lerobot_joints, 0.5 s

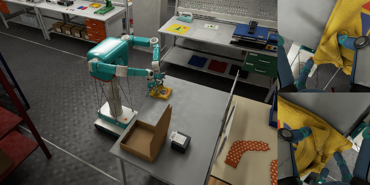R joints 102 28 -105 79 -84 57 85, 550 -57 855, 23 3 -97, -94 25 -22, 60, tips 0 -36 123, 95 0 110, 0 37 123, -93 0 112. L joints 91 34 -90 84 -97 68 56, 543 83 853, 22 -3 -97, 94 -25 22, 60, tips 0 36 123, 96 0 109, 0 -37 123, -96 0 108. Torso joints 393. Base. Camera 1166 -1385 2131, -38 65 -66, 87 49 -3
{"right_j1.pos": 101.9, "right_j2.pos": 27.9, "right_j3.pos": -104.8, "right_j4.pos": 78.8, "right_j5.pos": -84.3, "right_j6.pos": 56.7, "right_j7.pos": 85.2, "right_grip.pos": 48, "right_thumb_x.pos": 0.0, "right_thumb_y.pos": -36.4, "right_thumb_z.pos": 122.8, "right_index_x.pos": 94.8, "right_index_y.pos": 0.0, "right_index_z.pos": 109.9, "right_middle_x.pos": 0.0, "right_middle_y.pos": 37.0, "right_middle_z.pos": 122.9, "right_ring_x.pos": -92.6, "right_ring_y.pos": 0.0, "right_ring_z.pos": 111.7, "left_j1.pos": 91.1, "left_j2.pos": 33.7, "left_j3.pos": -89.6, "left_j4.pos": 83.6, "left_j5.pos": -96.7, "left_j6.pos": 67.8, "left_j7.pos": 56.2, "left_grip.pos": 48, "left_thumb_x.pos": 0.0, "left_thumb_y.pos": 36.3, "left_thumb_z.pos": 122.9, "left_index_x.pos": 95.7, "left_index_y.pos": 0.0, "left_index_z.pos": 109.1, "left_middle_x.pos": 0.0, "left_middle_y.pos": -37.1, "left_middle_z.pos": 123.0, "left_ring_x.pos": -95.8, "left_ring_y.pos": 0.0, "left_ring_z.pos": 108.5, "t1.pos": 392.6, "forward.pos": 0.0, "left.pos": 0.0, "turn_left.pos": 0.0}

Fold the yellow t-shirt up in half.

{"right_j1.pos": 99.7, "right_j2.pos": 25.8, "right_j3.pos": -101.0, "right_j4.pos": 69.2, "right_j5.pos": -75.3, "right_j6.pos": 63.9, "right_j7.pos": 74.2, "right_grip.pos": 48, "right_thumb_x.pos": 0.0, "right_thumb_y.pos": -36.3, "right_thumb_z.pos": 122.6, "right_index_x.pos": 97.1, "right_index_y.pos": 0.0, "right_index_z.pos": 107.6, "right_middle_x.pos": 0.0, "right_middle_y.pos": 37.1, "right_middle_z.pos": 122.7, "right_ring_x.pos": -95.5, "right_ring_y.pos": 0.0, "right_ring_z.pos": 109.0, "left_j1.pos": 90.8, "left_j2.pos": 31.4, "left_j3.pos": -87.3, "left_j4.pos": 75.4, "left_j5.pos": -88.6, "left_j6.pos": 72.3, "left_j7.pos": 47.7, "left_grip.pos": 47, "left_thumb_x.pos": 0.0, "left_thumb_y.pos": 35.8, "left_thumb_z.pos": 122.9, "left_index_x.pos": 96.7, "left_index_y.pos": 0.0, "left_index_z.pos": 108.5, "left_middle_x.pos": 0.0, "left_middle_y.pos": -36.8, "left_middle_z.pos": 122.9, "left_ring_x.pos": -96.1, "left_ring_y.pos": 0.0, "left_ring_z.pos": 108.2, "t1.pos": 392.6, "forward.pos": -0.1, "left.pos": 0.0, "turn_left.pos": 0.0}
